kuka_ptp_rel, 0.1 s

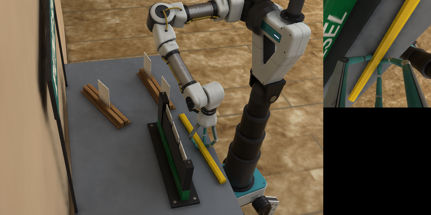R joints 91 9 -118 107 -98 63 101, 326 67 12, 0 0 -100, -100 3 0, 19, tips 0 -23 199, 4 12 195, -4 12 195. Torso joints 449. Base. Camera 956 919 1174, -33 -66 -68, -91 40 5

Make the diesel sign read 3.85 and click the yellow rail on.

GRIP(32.7)
SET_thumb({thumb_x 0.0, thumb_y -6.6, thumb_z 4.3})
SET_index({index_x 5.6, index_y 3.6, index_z 4.9})
SET_middle({middle_x -6.4, middle_y 4.1, middle_z 5.8})
